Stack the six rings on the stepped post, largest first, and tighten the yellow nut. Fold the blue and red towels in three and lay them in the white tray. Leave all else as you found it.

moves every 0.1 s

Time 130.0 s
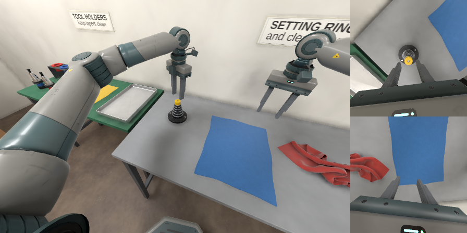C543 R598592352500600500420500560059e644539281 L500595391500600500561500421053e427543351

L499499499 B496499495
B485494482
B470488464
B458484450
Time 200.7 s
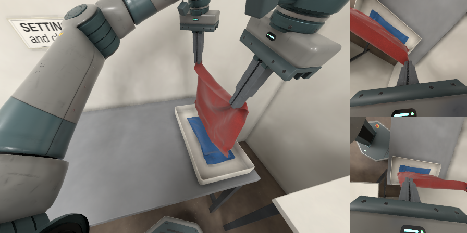C543 R536551315492598520478479595002e622496283 L522551393513598517415502552003e443516345

hold
hold
hold
hold
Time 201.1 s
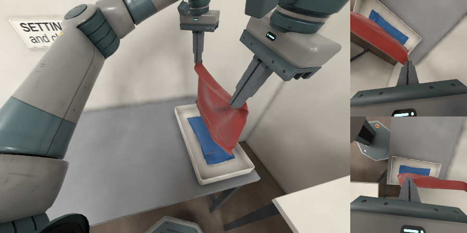C543 R536551315492598520478479595002e622496283 L522551393513598517415502552003e443516345

hold
hold
hold
hold
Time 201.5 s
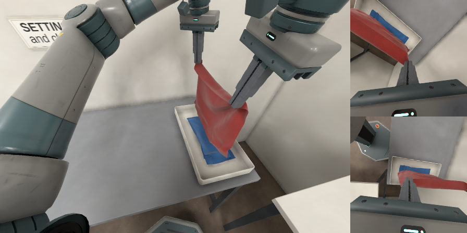C543 R536551315492598520478479595002e622496283 L522551393513598517415502552003e443516345

hold
hold
hold
hold
